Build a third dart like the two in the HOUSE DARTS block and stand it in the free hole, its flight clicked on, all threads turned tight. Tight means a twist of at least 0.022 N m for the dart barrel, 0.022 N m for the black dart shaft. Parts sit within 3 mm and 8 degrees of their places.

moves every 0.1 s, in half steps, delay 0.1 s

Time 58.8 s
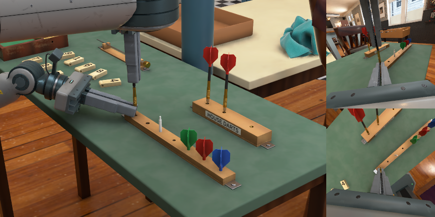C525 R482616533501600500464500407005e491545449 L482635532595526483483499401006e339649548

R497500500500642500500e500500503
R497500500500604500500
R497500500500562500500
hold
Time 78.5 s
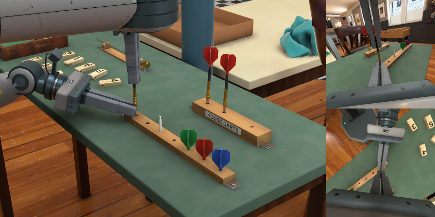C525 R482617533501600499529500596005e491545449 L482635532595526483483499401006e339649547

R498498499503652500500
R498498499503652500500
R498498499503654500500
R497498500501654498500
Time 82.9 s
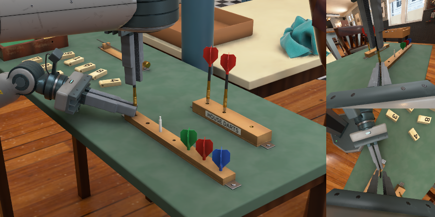C525 R482617533500600500547500588015e491545449 L482635532595526483483499401006e339649547

R498498499500348500500
R498498499499346502500
R500498497499346502500
R498498499500346500500
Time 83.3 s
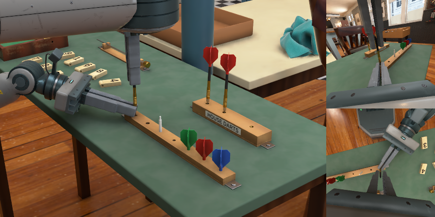C525 R482617533500600500467500594015e491546449 L482635532595526483483499401006e339649547

R498498499500354500500
R498498499500392500500
hold
hold
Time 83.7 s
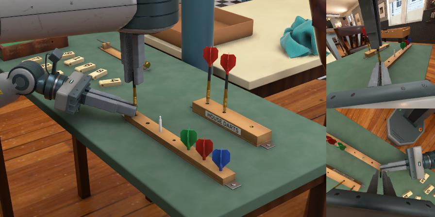C525 R482617533500600500413500549015e491546449 L482635532595526484483499401006e339649547

hold
hold
hold
R498498499500498500495
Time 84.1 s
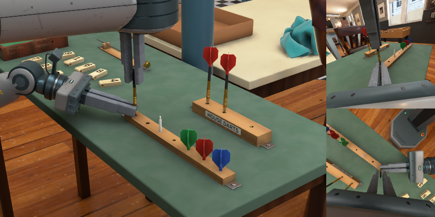C525 R482617533500600500410500543015e491546449 L482635532595526483483499401006e339649547

hold
R498498499500500500497
hold
R497498498500500500497
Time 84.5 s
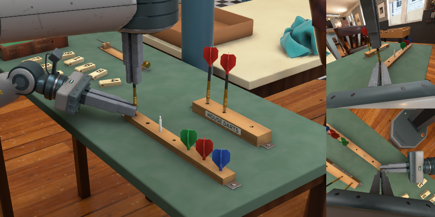C525 R482617533500600500410500543006e491546449 L482635532595526483483499401006e339649547

hold
R497498498501508498500
R498498499501546498504
R498498499500592500500
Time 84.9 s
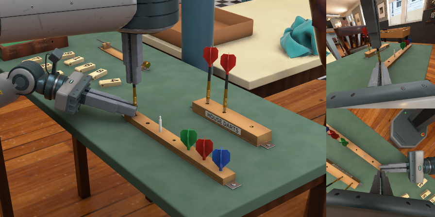C525 R482617533500600500411500545005e491546449 L482635532595526483483499401006e339649547

R498498499500626500500e499496504
R498498499500644500500
R498498499501650498500
R498498499501654498500
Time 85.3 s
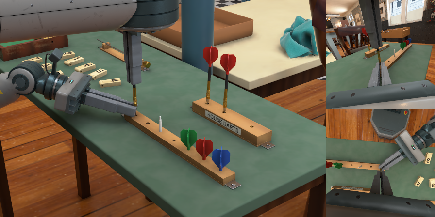C525 R482617533500600500456500590005e491545449 L482635532595526483483499401006e339649547

R497498498501654498500
R498498499503654500500
R498498499503654500500
R497498500503654500500
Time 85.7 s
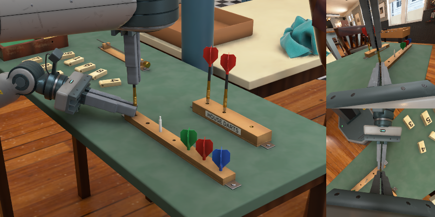C525 R482617533501600500536500593005e491545449 L482635532595526483483499401006e339649547

R497498500503654500500
R497498500503652500500
R497498500503652500500e500498503
R498498499501654498500
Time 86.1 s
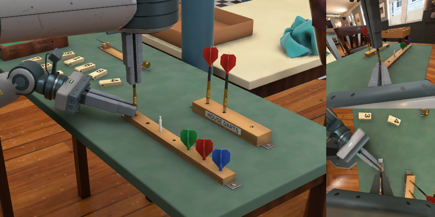C525 R482617533500600500593500536005e491546449 L482635532595526483483499401006e339649547

R498498499501654498500
R498498499501654498500
R498498499501654498500
R498498499501654498500
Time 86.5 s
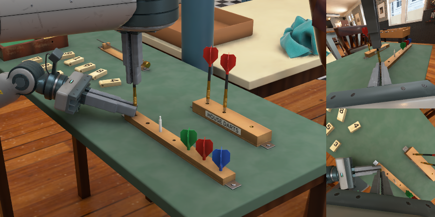C525 R482617533500600500590499455005e491545449 L482635532595526483483499401006e339649547

R498498499501654498500
R498498499501654498500
R498498499501654498500
R498498499501654498500
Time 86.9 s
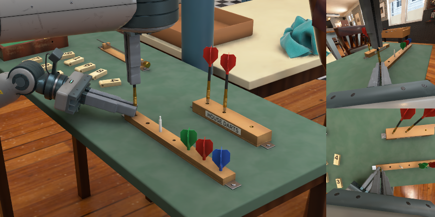C525 R482617533500600500517499401005e491546449 L482635532595526483483499401006e339649547

R498498499501654498500
R498498499501654498500e500498500
R498498499501654498500
R498498499501646498500
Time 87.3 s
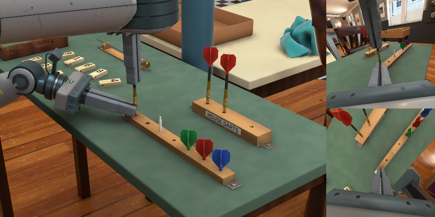C525 R482617533500600500439500421005e491545449 L482635532595526483483499401006e339649548

R498498499500608500500
hold
R498498499500526500500
hold
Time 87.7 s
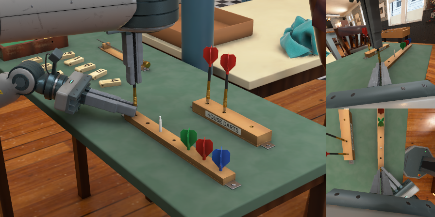C525 R482617533500600499410500456005e491545449 L482635532595526483483499401006e339649548

hold
hold
R498498499500500500540
R498498499500500500540
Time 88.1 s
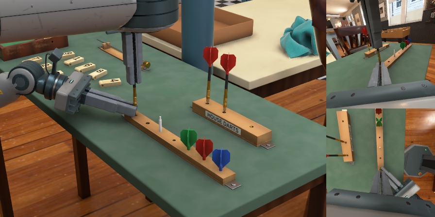C525 R482617533500600500409500458005e491545449 L482635532595526483483499401006e339649548

R498498499500500500536
hold
R498496499
R498482499500494500500
R500462497500486500500
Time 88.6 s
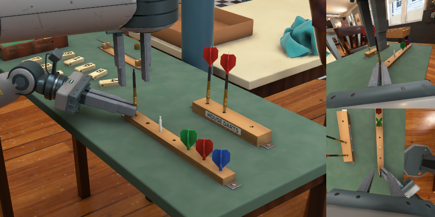C525 R482617533500600499409500458046e491545449 L482635532595526483483499401006e339649547

R506438489500476500500
R514426475500466500500
R534444450500458500500
R549476427502454501500
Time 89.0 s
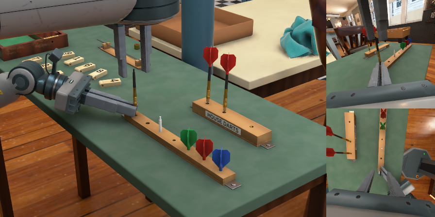C525 R483610532500600499414500448046e491541448 L482635532595526483483499401006e339649547

R564504408500454500500
R570518400500452500500
R571522398500452500500
R570524397500452500500
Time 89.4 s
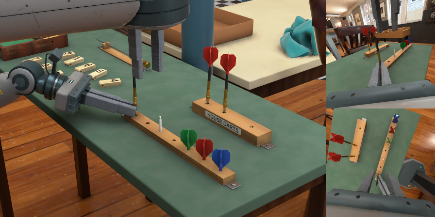C525 R491607519500600500430500429046e495541435 L482635532595526483483499401006e339649548

R570524397500452500500
R570524397500452500500
R570524397500452500500
R570526400497452500500e499512413
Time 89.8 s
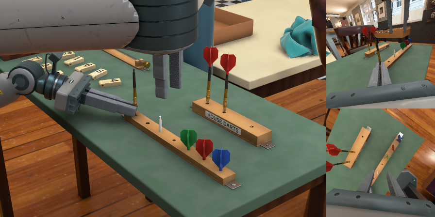C525 R503612503500600500451501413046e496544418 L482635532595526484483499401006e339649547

R566530402497452500500e497510422
R563538409498456499500
R548550428500468500500
R532562452500480500500
